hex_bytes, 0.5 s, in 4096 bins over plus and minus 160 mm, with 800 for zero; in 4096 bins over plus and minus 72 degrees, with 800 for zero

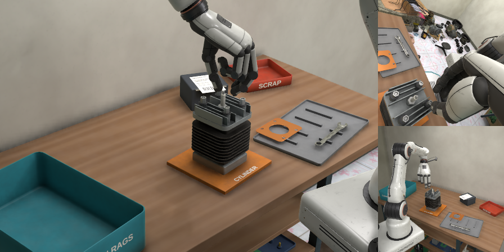R 107 648 1355, 0 100 0, 99 0 -13, 18, tips 22 47 177, 33 86 178, 9 86 178, -14 57 94, -31 56 84. Base. Camera 904, 1 49 87, 100 -2 0

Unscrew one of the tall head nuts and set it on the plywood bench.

7EE8058558018038A4DE3800800800800800800800800800800800800800800800800800800
